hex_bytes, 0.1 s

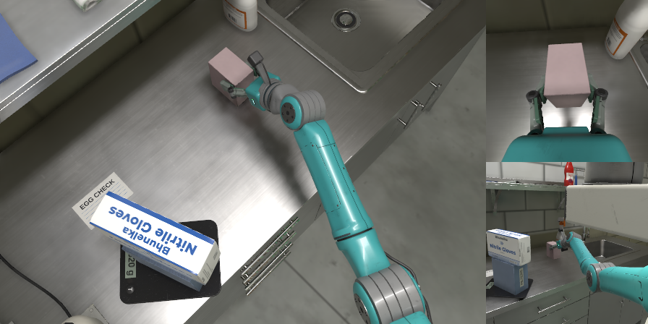R -52 985 614, -60 47 64, 73 0 68, 59. Camera 1985, -4 93 37, 100 4 0

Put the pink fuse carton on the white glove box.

87678275E8217F97F27B8
